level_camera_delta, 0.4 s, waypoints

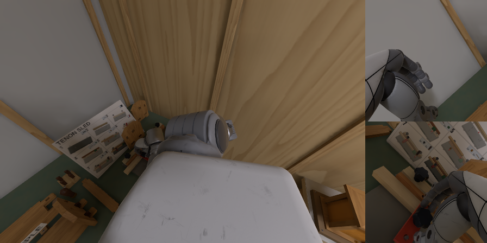R -238 688 386, 2 100 1, -95 1 31, 44, tips 14 20 134, 25 81 135, 7 81 135, -11 43 71. L -650 388 -99, -30 91 28, 66 41 -63, 32, tips 15 -27 134, 25 -75 135, 7 -74 135, -11 -75 131. Base. Head -81 46. Camera 1591, 0 72 70, 100 0 0

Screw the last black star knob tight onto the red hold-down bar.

R497500500497410501501t500500500i500500500m501501500r500500499 L499500501500500500499t500499500 B500500500 E501500
